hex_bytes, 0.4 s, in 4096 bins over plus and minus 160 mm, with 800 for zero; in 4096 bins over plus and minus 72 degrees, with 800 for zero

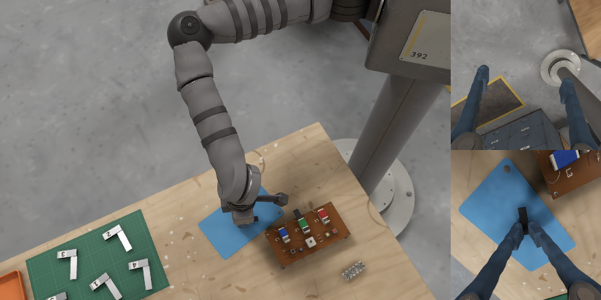R -29 1053 324, 0 100 0, 11 0 -99, 9. L 870 778 216, 0 100 0, -95 0 30, 124. Camera 1925, -6 89 44, 100 7 0

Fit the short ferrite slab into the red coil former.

9637127B87FC7FC972FF8801801800800800800000
